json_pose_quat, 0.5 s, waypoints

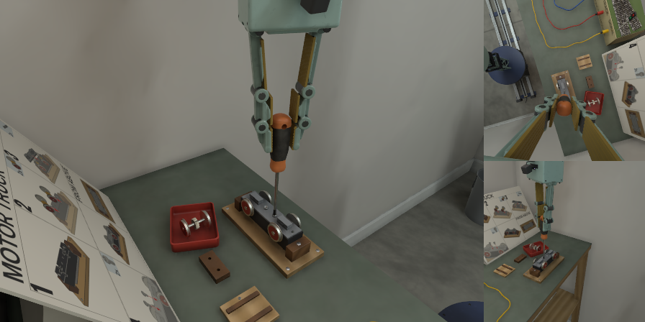R 656 -418 228, 0 2 -100, 91 -41 -1, 31. Camera 977 -64 477, -48 -69 -54, -82 57 0
{"arm": {"position": [0.656, -0.418, 0.228], "rotation": [0.009, -0.840, -0.542, -0.005], "gripper": 0.031}}

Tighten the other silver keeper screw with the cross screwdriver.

{"arm": {"rotation": [0.009, -0.851, -0.525, -0.004], "gripper": 0.000}}
